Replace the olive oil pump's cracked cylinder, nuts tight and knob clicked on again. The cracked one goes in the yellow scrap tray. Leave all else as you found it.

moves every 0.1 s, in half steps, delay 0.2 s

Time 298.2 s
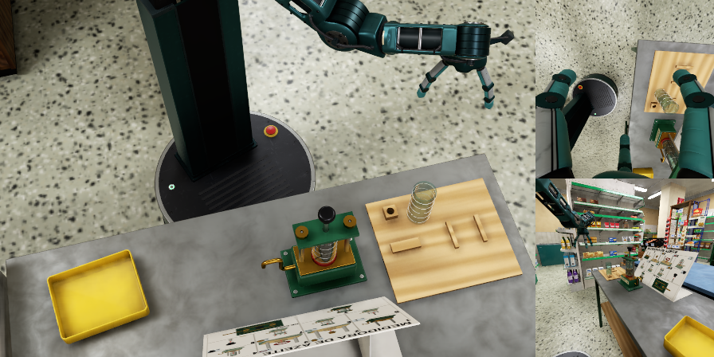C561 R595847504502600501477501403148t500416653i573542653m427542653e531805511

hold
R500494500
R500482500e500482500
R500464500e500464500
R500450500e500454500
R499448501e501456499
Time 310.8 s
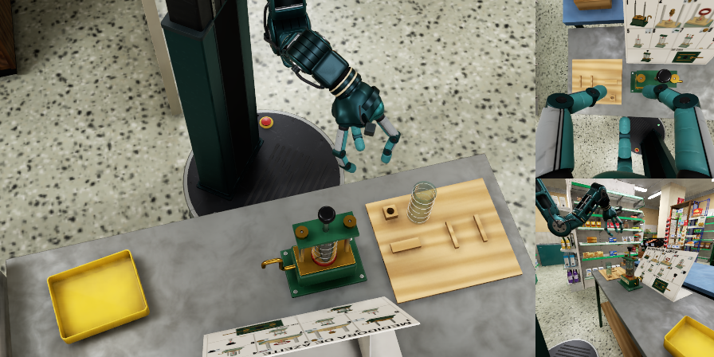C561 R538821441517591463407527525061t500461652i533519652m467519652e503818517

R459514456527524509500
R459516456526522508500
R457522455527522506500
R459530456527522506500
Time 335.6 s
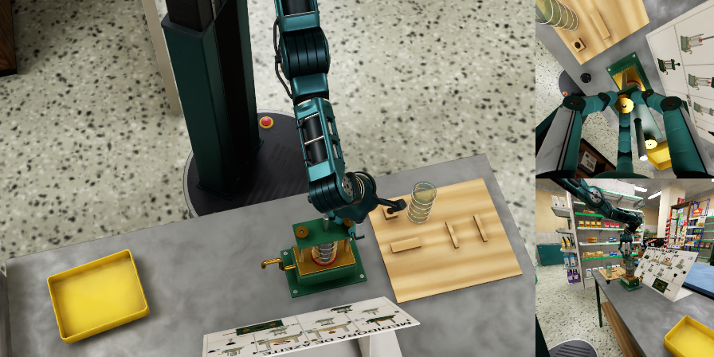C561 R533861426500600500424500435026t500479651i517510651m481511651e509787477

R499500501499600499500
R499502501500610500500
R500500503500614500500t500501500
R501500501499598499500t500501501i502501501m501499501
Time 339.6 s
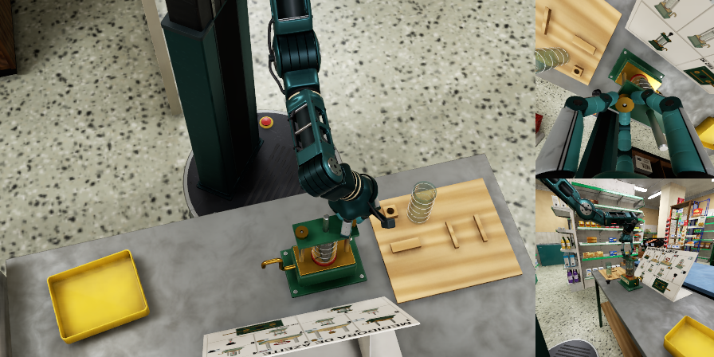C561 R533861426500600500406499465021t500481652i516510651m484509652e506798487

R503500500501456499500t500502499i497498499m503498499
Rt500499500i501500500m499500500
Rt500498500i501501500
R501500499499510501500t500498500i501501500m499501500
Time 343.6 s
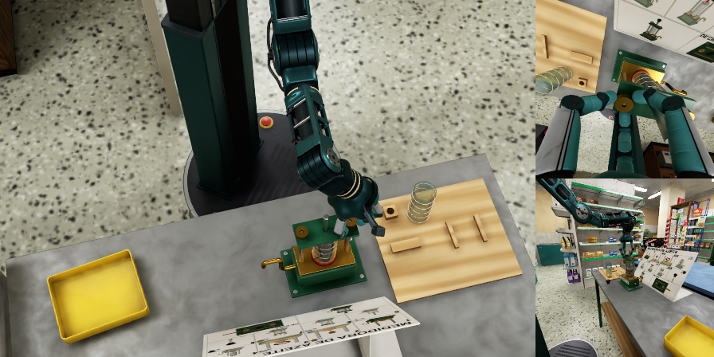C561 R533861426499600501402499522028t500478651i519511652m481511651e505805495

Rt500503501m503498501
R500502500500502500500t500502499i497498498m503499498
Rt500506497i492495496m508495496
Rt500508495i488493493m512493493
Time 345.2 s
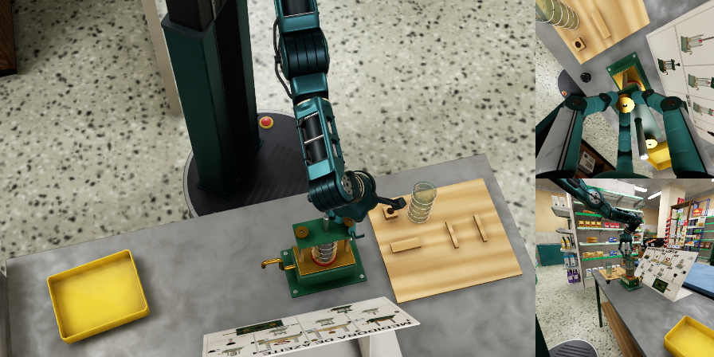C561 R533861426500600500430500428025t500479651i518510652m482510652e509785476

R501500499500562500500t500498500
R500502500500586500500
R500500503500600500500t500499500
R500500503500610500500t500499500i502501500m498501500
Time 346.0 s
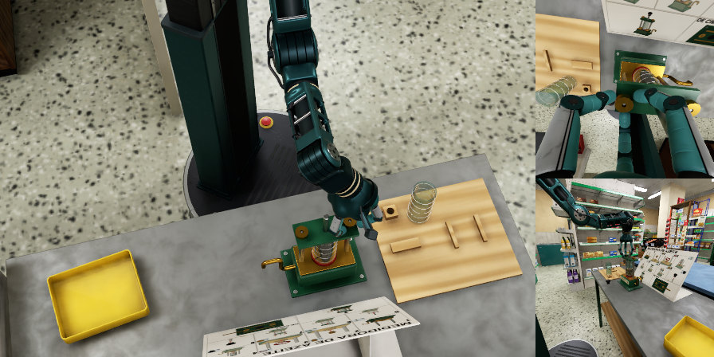C561 R533861426500600500406500535031t500476652i521512652m479512652e505807497

Rt500501499i498499499m501499499
R500502500500500500500t500504498i493496496m506497497
Rt500507497i489494495m510494495
R501500501500484500500t500508497i488493494m511494495
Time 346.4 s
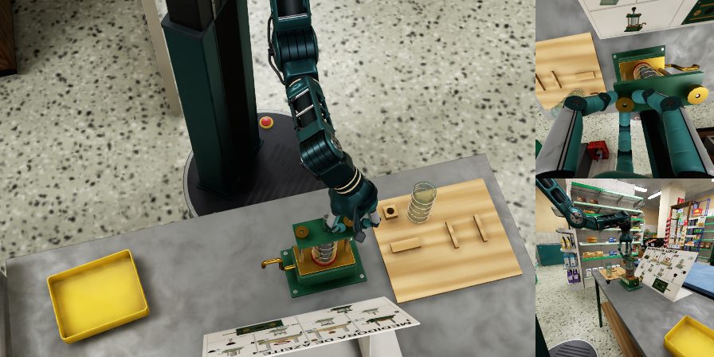C561 R533861426500600500409500542026t500479652i518511653m482510652e505808499

R501500501499444501500t500508496i488493494m511493494
R500500500500408503500
R500500500501390501500t500508496i487493493
R500498500501388499500t500510496i486492492m513493493
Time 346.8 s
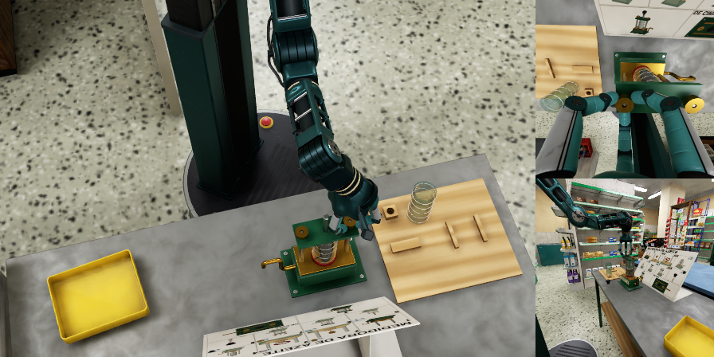C561 R533861426500600499402500518022t500481651i517510652m484509651e505806496

R500498500501398499500t500511495i484491491m514492492
R500498500500408500500t500512495m515491492
R501498501500434500500t500506498i492495497m507496497
Rt500499500i500500501m500500501
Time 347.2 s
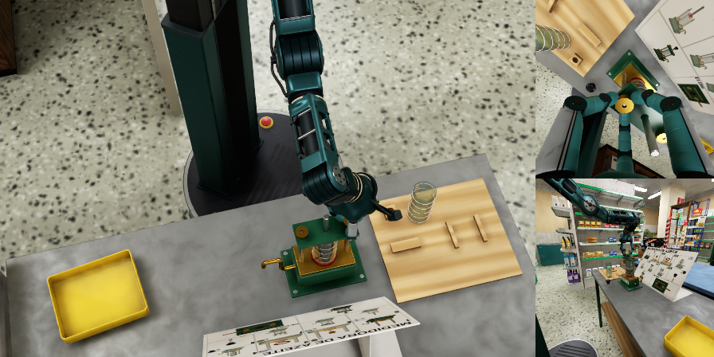C561 R533861426500600499421499438021t500481651i517510651m484509651e508789479

Ri501501500m499500500
R499500501500498500500t500498500m499501500
R500500500500520500500t500498500i502501499m498501499
R500500500500556500500
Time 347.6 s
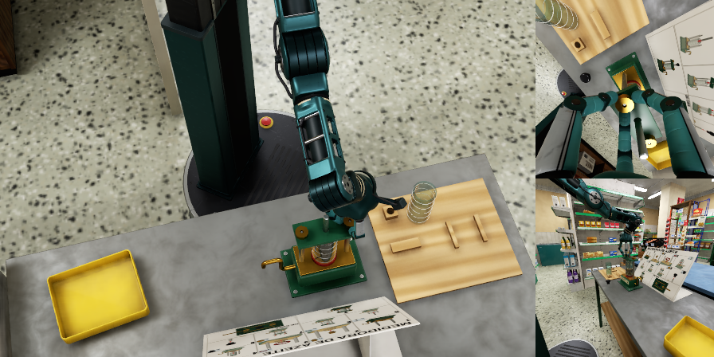C561 R533861426500600500430500428025t500479651i518511652m482510652e509785476

R499500501500582500500
R500500503500598500500
R500500503500610500500t500499500i501501500m499501500
R500500503500614500500
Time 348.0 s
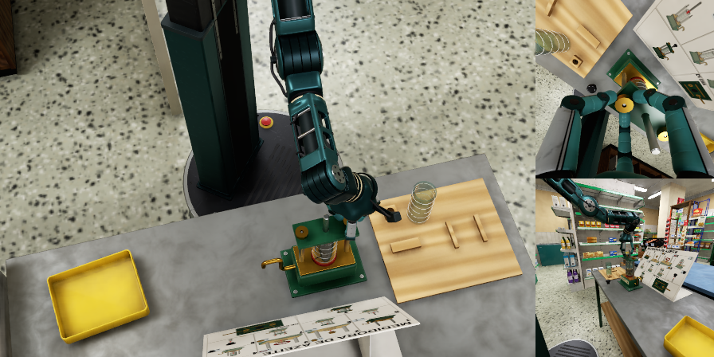C561 R533861426499600500404499472029t500477651i520511651m481511651e506798486

R501500501499606499500t500500501i499500501m500500501
R503500500499566499500t500503501i498499501m502499501
Ri497498501
R500500500500504500500t500504500i496498500m503498500
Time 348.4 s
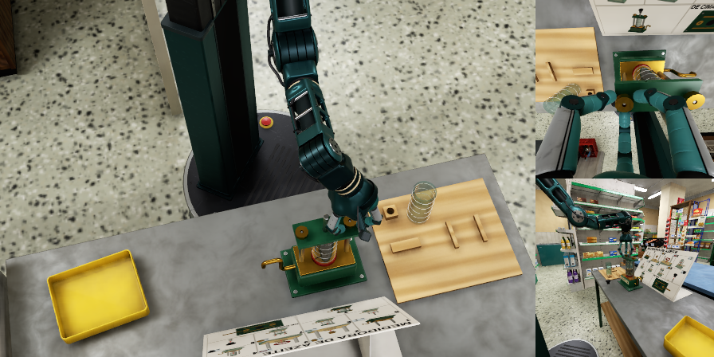C561 R533861426500600500408500538030t500477652i520512652m480512652e505807497

R499502501500502500500t500502499i498499499
Rt500507497i491495495m508495496
R499500501500490500500t500512494i485491491m515491492
R500500500500452500500t500515493i482490490m518490490
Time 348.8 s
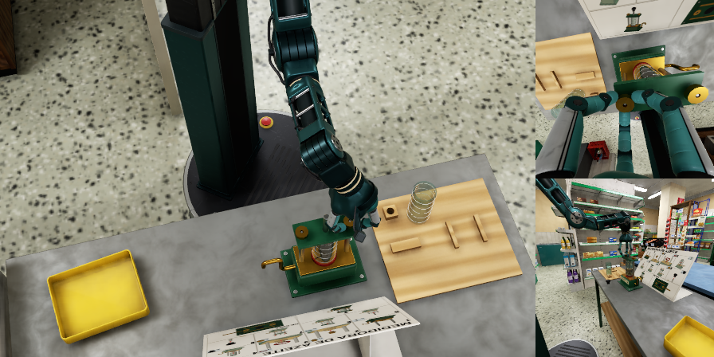C561 R533861426500600500410500543025t500480652i518510652m482510652e505808499

R500500500500412500500m516491491
R499500499500392500500t500513494
R499500499500388500500
R499498499500396500500
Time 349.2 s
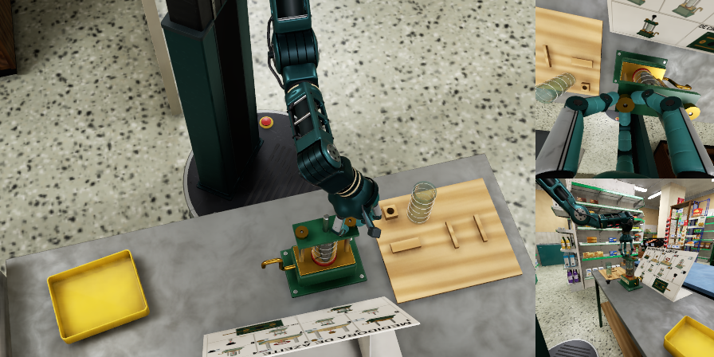C561 R533861426500600500400500492021t500482651i517510651m484509651e505802490

R500500497501406501500
R501500499501426501500
R500498500500460500500
hold
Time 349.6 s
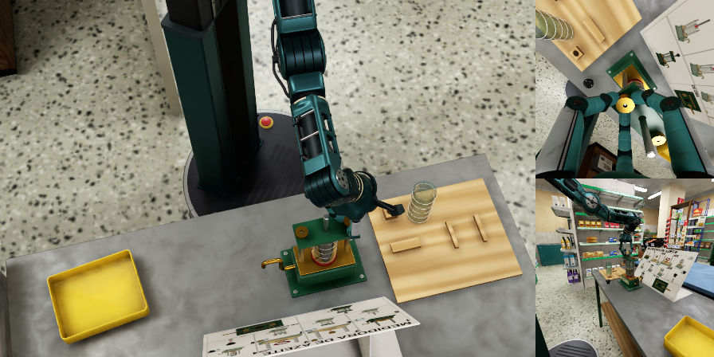C561 R533861427500600500427500431021t500482651i517510651m484509651e509786477

hold
Rt500510495i486492493m513493493
R501500499500502500500t500504499i495497498m505497498
Rt500499500i501500500m499500500
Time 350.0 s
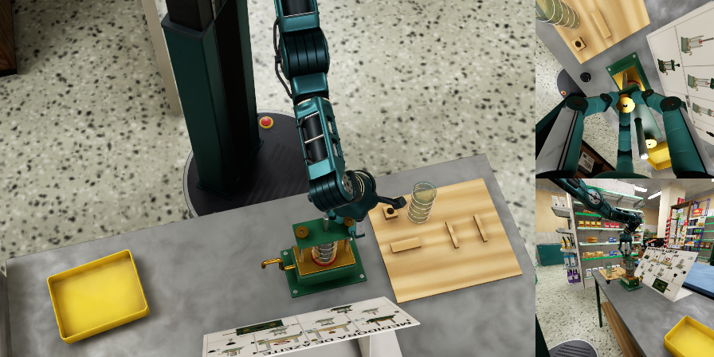C561 R533861427500600500431500428021t500482651i517510652m484509651e509785476

R501500499500506500500t500499500
R500500497500534500500t500498500i501501500m499501500
R500500497500566500500t500498500i502501500m499501500
R500500500500590500500t500498500m498501500
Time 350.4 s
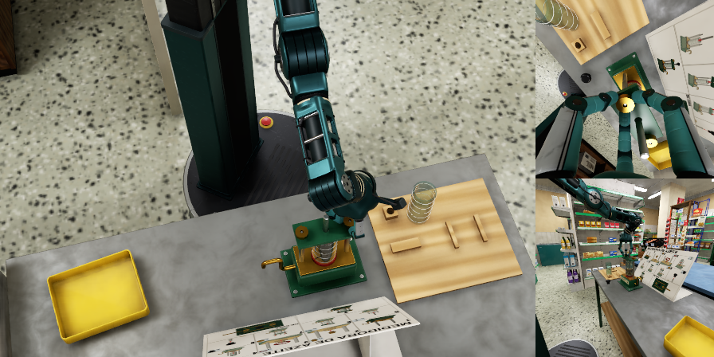C561 R533861426500600500424500435025t500479652i518510652m482510652e509787478

R500500503500604500500t500499499m498501499
R500502503500612500500
R500500503500614500500
R503500503499592499500t500502501i497498500m502499501
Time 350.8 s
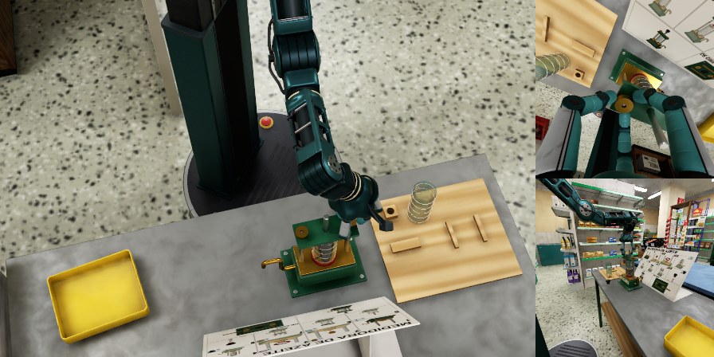C561 R533861426500600500400500501030t500477651i520512652m480512651e505802491

R501500501499548499500m501499501
Rt500503501m502499501
R500502500500502500500t500503500i501501500m503498500
Rt500501500i499500500m500500501
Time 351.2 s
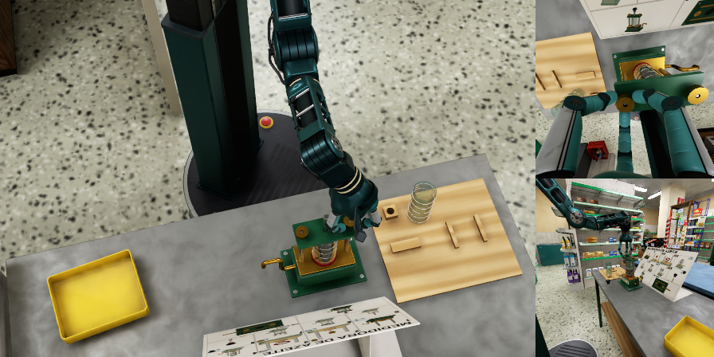C561 R533861426500600500409500542027t500479652i519511652m481511652e505808498

Rt500504498i494496497m505497497
R499500501501478501500t500506497i490494496m508495496
R499500501501436501500m509495495
R500500500500400500500t500507497i489494495m509495496
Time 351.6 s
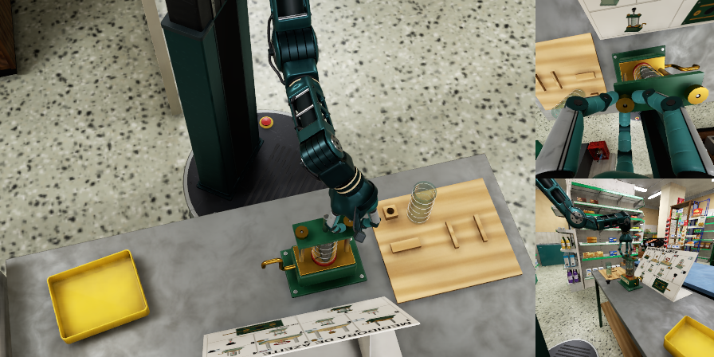C561 R533861426500600500409500542024t500481652i518510652m482510652e505808499

R500500500500388500500t500509496i488493494m510494495
R500498500500390500500t500510496i486492493m512493494
R500500500500402500500t500512495i485491492m514492493
R500500500501412499500
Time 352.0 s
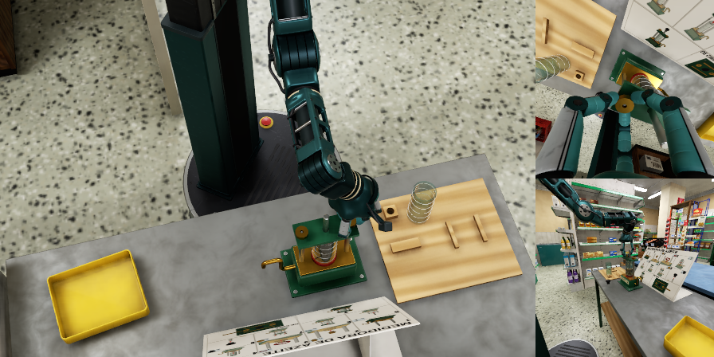C561 R533861426499600500404499474022t500481652i517510652m483510651e506800489

R500498500501440499500t500505498i493496497m506496497
Rt500499500i501500500m499500500
Rt500498500i501501500
R500500500499500501500t500498500i502501500m499501500
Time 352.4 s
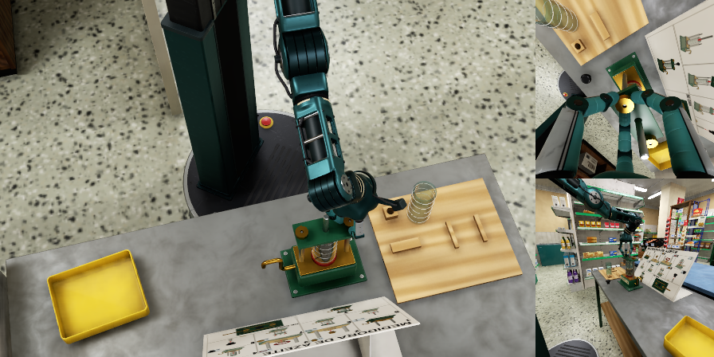C561 R533861426501600500430500428022t500481652i517510652m483510651e509785476

R500500500499524501500t500498500i502501500m498501500
R500500500500558500500t500498500i502501500m498501500
R499500501500584500500t500498500
R500500503500600500500
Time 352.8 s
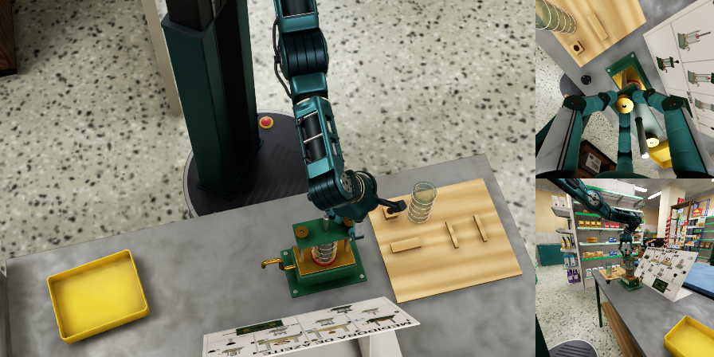C561 R533861426500600500422499437028t500478652i519511652m481511652e509787477

R500500503500610500500t500499500i501501500
R500500503500614500500t500498500m499501500
R501500501499604499500t500502501i498499501m501499501
R504500501499562499500t500504501i497498501m503499501
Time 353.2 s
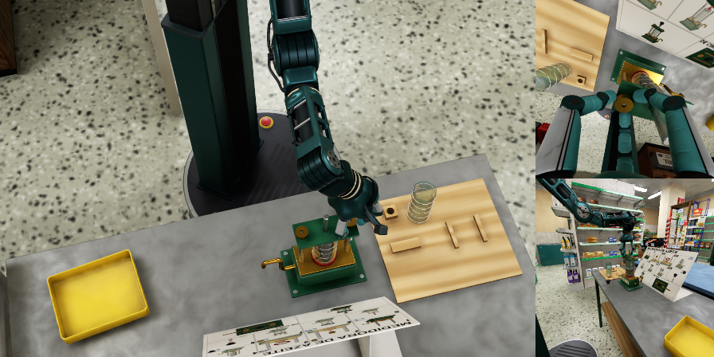C561 R533861426499600500400499505031t500477652i521512652m480512652e506802490

Ri496498500
R499502499500504500500t500504500i496498500m504498500
Rt500505498i494496497m505497498
R499502501500500500500t500509496i489493495m510494495
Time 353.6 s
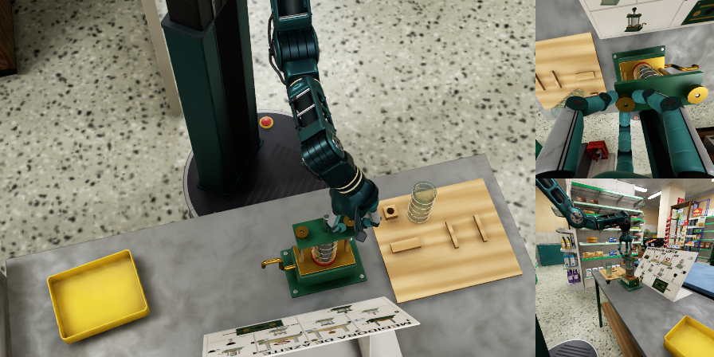C561 R533861426500600500409500543025t500480653i518510653m482511653e505808498

R499500501500488500500t500511495i486492493m513492493
R499500501500448500500t500510495i488493493
R499500501500410500500m511494494
R499500499500390500500t500510495i486492493m512493494
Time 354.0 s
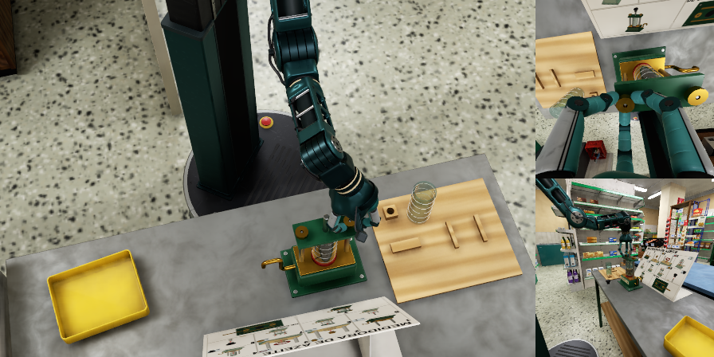C561 R533861426500600500407500536022t500481652i517510652m483510652e505808498

R499500499500386500500t500512495i484491492m514492493
R499498499500394500500t500513493i483490490m516491491
R500498497500406500500t500514494i482489490m517490491
R500498497503430500500t500507497i490494496m509495496
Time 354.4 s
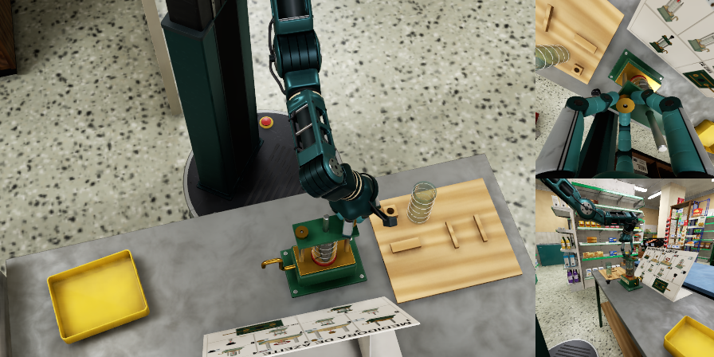C561 R533861426500600499408500461021t500482652i517510652m484509652e506798486

R500498497503466500500t500499500i500500501m500500501
R501498499500490500500t500499500i501500500m499500500
Rt500498500i501501500m499501500
R500500500499518501500t500498500i502501499m499501499
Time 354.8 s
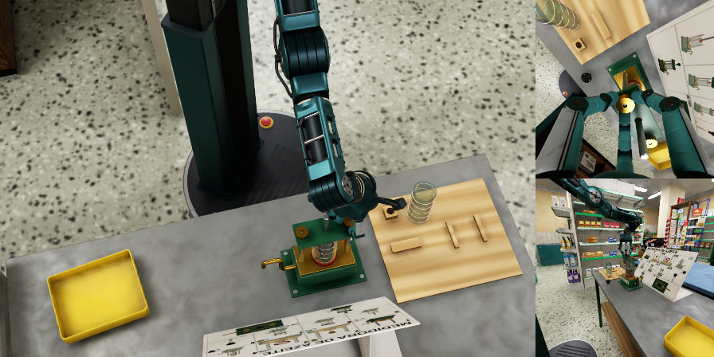C561 R533861426500600500430500428024t500480652i518510653m482510653e510784476

R499500499500552500500t500498499i502501499m498501499
R500502500500578500500t500497500i503502500m497502500
R499500501500596500500t500498500m498501500
R500500503500608500500t500498500
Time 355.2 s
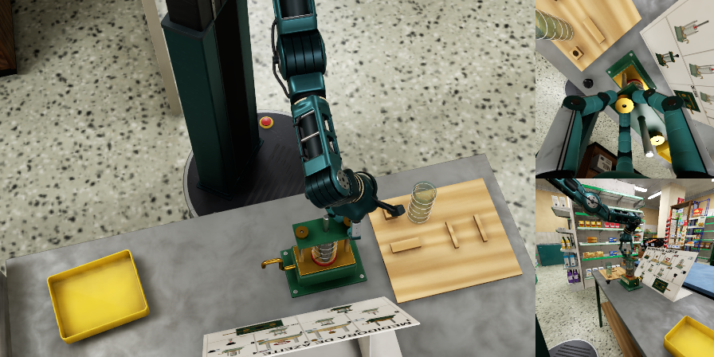C561 R533861426500600500415500447028t500478652i519511652m481511652e508790480

R500500503500614500500t500498500m499501500
R501500501499610499500t500501500i499499500m501500500
R501500501499572499500t500504501i496498501m503498501
Ri496498500
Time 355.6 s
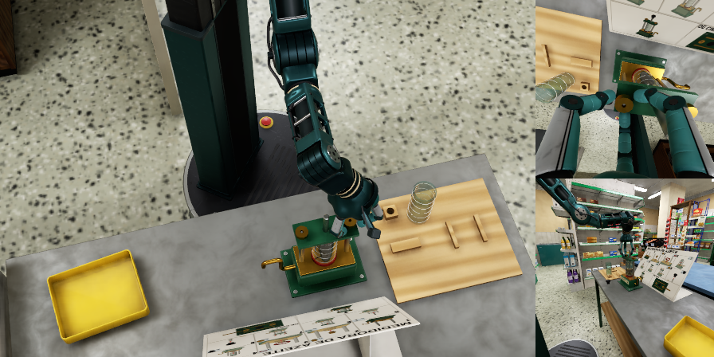C561 R533861426500600500405500531033t500475652i521512652m479512652e505806496

R500500500500504500500t500504500i496498500m504498500
R500502500500502500500t500502499i497498499m502499499
R500502500500500500500t500505497i492495496m507496496
R501500501500492500500t500509495i487493493m512493493
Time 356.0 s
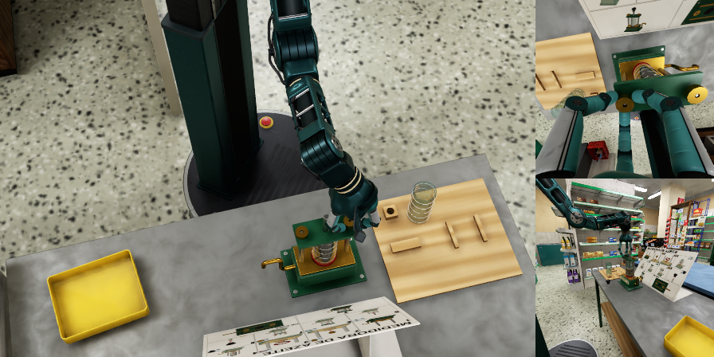C561 R533861426500600500409500543025t500480653i518511653m482511653e505808498

R501500501500456500500t500509496i487492493m513493494
R500500500500416500500
R500498500500394500500t500510496i485492493m513493494
R500498500500388500500t500511495i484491491m514492492
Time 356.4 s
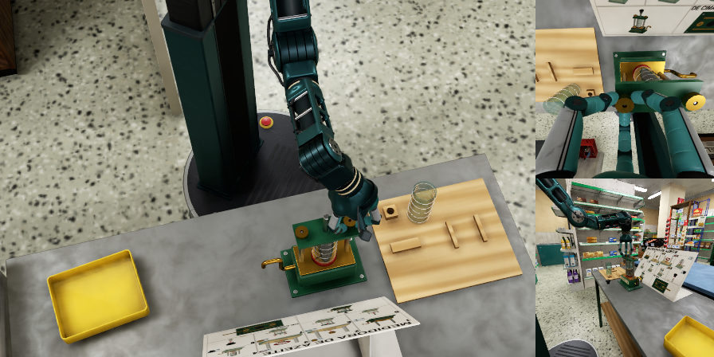C561 R533861426500600500401500514022t500481651i517510652m483510651e505805494

R500498500500394500500t500513494i482490490m516491491
R501500499501404501500
R501498501501424501500
R501498501501458499500
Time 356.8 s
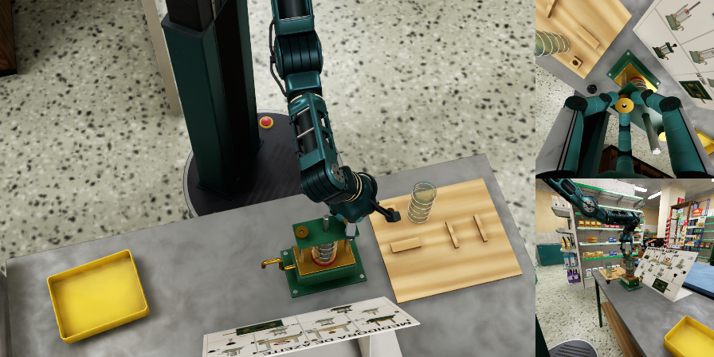C561 R533861426500600499414500449021t500481651i516509652m484509651e507795484

hold
R501498501500498500500
hold
hold
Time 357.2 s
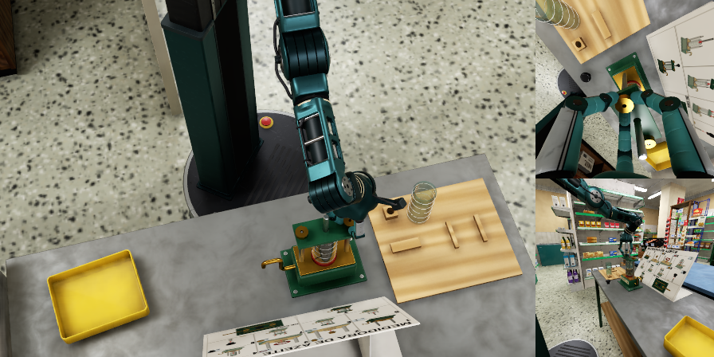C561 R533861426500600500431500427021t500481651i516509652m484509651e510784476

R501498501500502500500t500508497i489493495m510494496
R501498501500504500500t500501499i498499499m502499499
R501498501500502500500t500499500i501500500m499500500
R501500501500504500500t500498500i501501500
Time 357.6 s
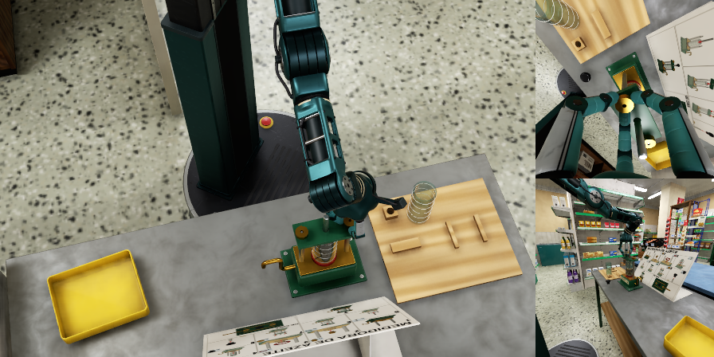C561 R533861426500600500430500428022t500481652i517510652m483510652e510784476

R500500500500536500500t500498500i501501500m499501500
R500500500500570500500t500497500i502501500m498501500
R500500503500594500500m499501499
R500500503499606501500t500499500
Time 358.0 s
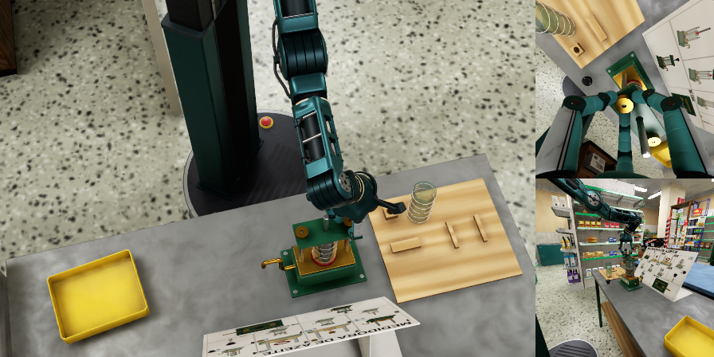C561 R533861426500600500419500441027t500478652i518511652m481511652e509787478

R500500503500612500500t500499500i502501500m499501500
R500500503499614499500m498501501
R501500501499590499500t500503501i496498500m502499501
Rt500503501
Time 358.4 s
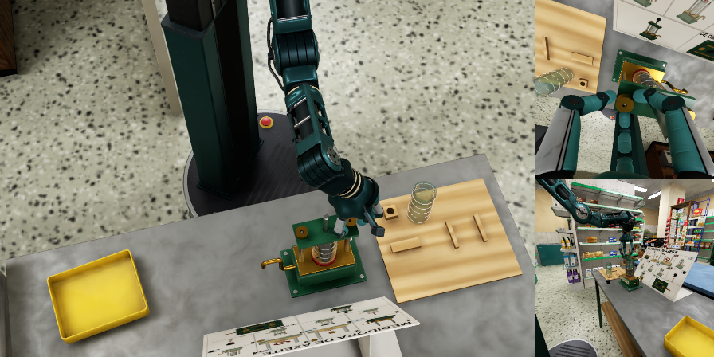C561 R533861426500600501401500514031t500476652i521512652m480512652e505803492

R500500500500510500500t500504501m504498500
R500502500500502500500t500501500i498499499m501499500
Rt500504497i493496496m506497497
Rt500506497i491495496m508496496
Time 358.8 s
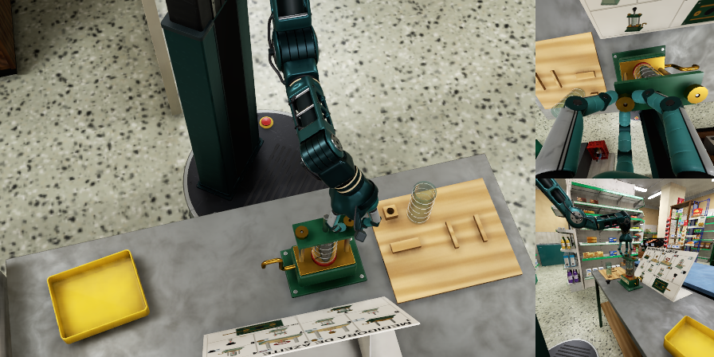C561 R533861426500600500409500542025t500479653i518511653m482510652e505808499

R499500501500474500500t500507496i490494495m509495495
R499500501501430501500t500508497i489493495m510494495
R500500500500398503500t500509496i488493494m510494495
R500500500500388500500t500510496i486492493m512493494
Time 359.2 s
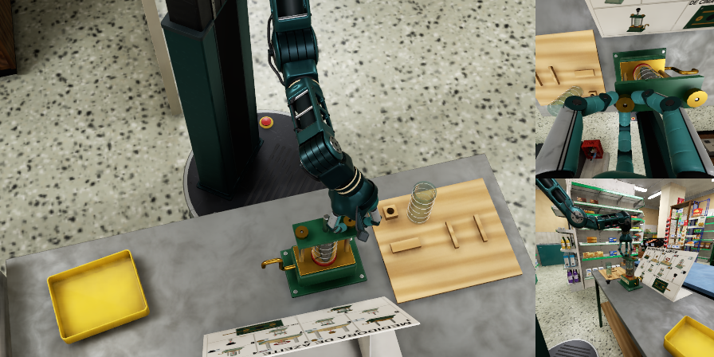C561 R533861426500600500405500531023t500480651i517510652m484509651e505807498

R500498500501390499500t500511495i484491492m514492493
R499498499501398499500t500513494i483490490m516491491
R500500500500412500500t500510496i487492493m512493494
R500498500500446500500t500503499i496497498m504498498
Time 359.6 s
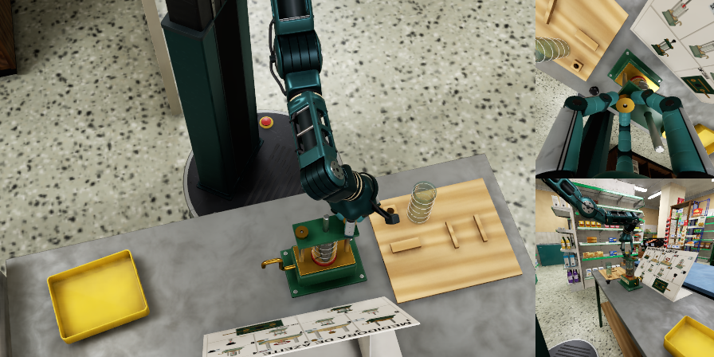C561 R533861426500600500416500446021t500481651i517510652m484509651e508792481

Rt500499500i501500500m499500500
Rt500498500i501501500m499501500
R500500500500506500500t500498500i502501500m499501500
R501500499500536500500t500498500i502501500m498501500
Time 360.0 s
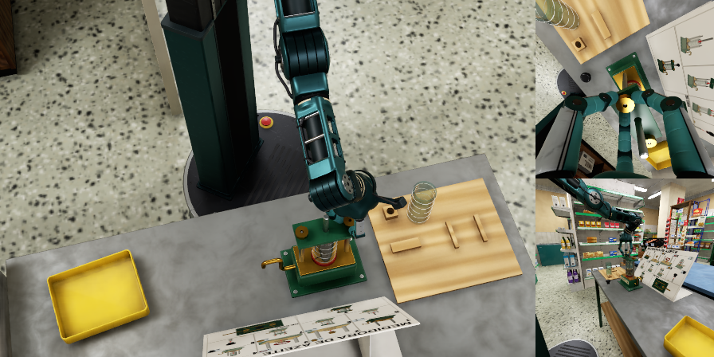C561 R533861426500600500431500428025t500479652i518511652m482510651e509785476

R500500500500570500500t500498500
R499500501500594500500
R499500501500606500500i502501500
R500500503500612500500t500498500m498501500
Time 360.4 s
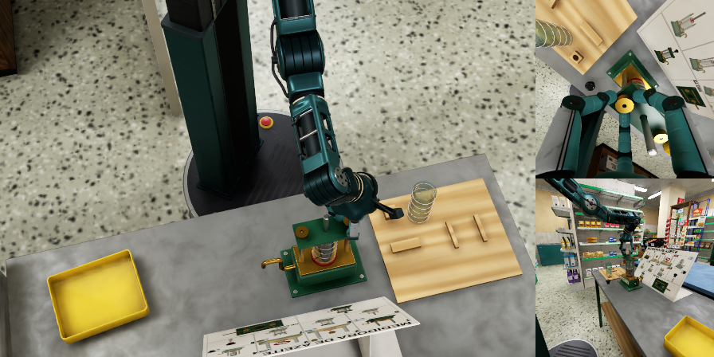C561 R533861426500600500411500455029t500477652i520511652m481511651e508792481

R501500501500614500500m498501501
R501500501499590499500t500503501i497498501m502499501
R503500500499544499500t500503501
Rt500504500i496498500m504498500
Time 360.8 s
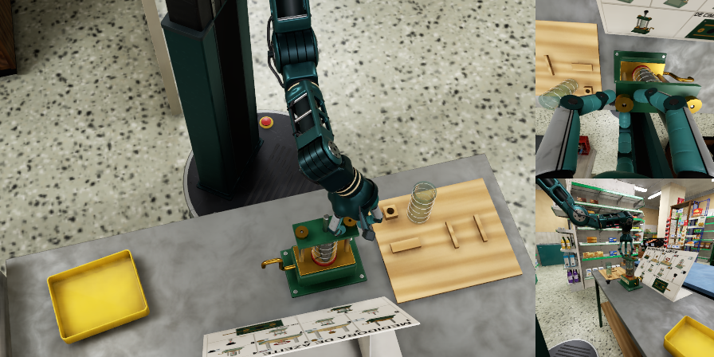C561 R533861426500600501405500532032t500475652i521512652m479512652e505805495

R500502500t500501499m501499499
R499502501500500500500t500505498i493496497m506496497
Rt500509496i487493493m512493494
R500500500500474500500t500514494i481489489m518489490
